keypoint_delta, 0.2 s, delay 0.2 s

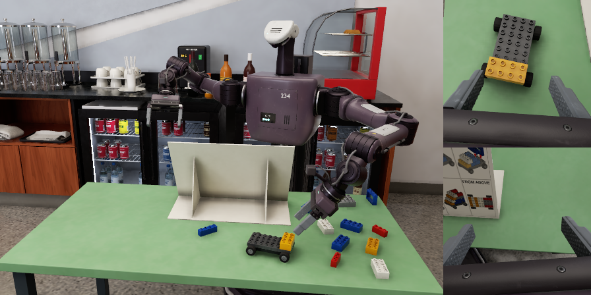R -225 365 1504, -1 75 -66, -100 -4 -3, 110. L 226 535 1010, -60 79 13, 22 1 98, 83. Base. Camera 633, 0 29 96, 100 -1 0

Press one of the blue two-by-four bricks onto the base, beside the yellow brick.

R502499500499501501499500501 L596482570459502441541501440
